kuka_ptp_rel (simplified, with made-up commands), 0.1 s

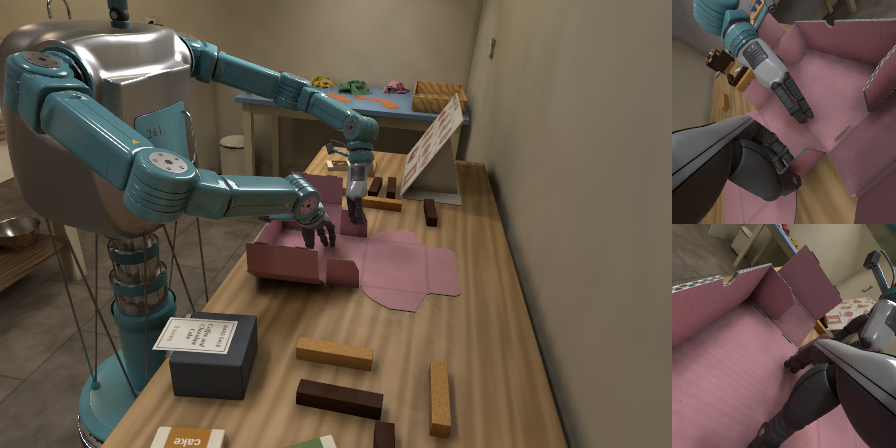R joints 74 22 -93 78 88 -38 -38, 512 -6 14, 15 1 -99, 9 100 2, 96, tips 15 -14 122, 21 105 124, 4 107 125. L joints 77 27 -81 67 90 -59 -52, 575 129 59, 12 18 -98, -11 98 17, 12, tips 16 -32 124, 21 -60 125, 4 -58 126. Torso joints 322. Base. Camera 729 -913 576, -17 87 -46, 97 22 5

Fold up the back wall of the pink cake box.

L: GRIP(5.3)
L: SET_index({index_x 0.0, index_y 1.5, index_z 0.1})
L: SET_middle({middle_x 0.0, middle_y 1.5, middle_z 0.0})
